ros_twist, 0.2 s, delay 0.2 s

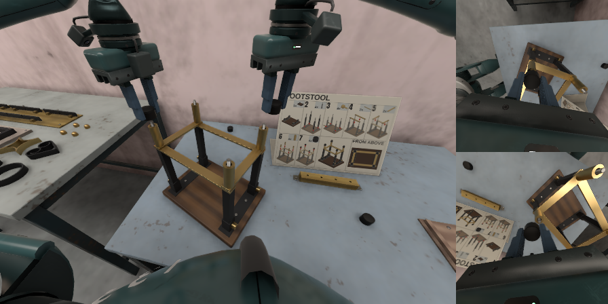R 441 -44 344, 0 -1 -100, -55 83 -1, 31. L 405 236 328, 0 0 -100, 94 -34 0, 31. Base. Head 8 42. Camera 112 12 490, 74 10 -67, 14 -99 0

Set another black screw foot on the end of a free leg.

right_twist: {linear: {x: -0.003, y: 0.004, z: -0.021}, angular: {x: 0.00, y: -0.01, z: 0.02}}
right_gripper: {position: 0.000}
left_twist: {linear: {x: 0.000, y: 0.000, z: 0.000}, angular: {x: 0.00, y: 0.00, z: 0.00}}
left_gripper: {position: 0.001}
cmd_vel: {linear: {x: 0.000, y: 0.000}, angular: {z: 0.00}}
head: {pan: 0.00, tilt: 0.00}
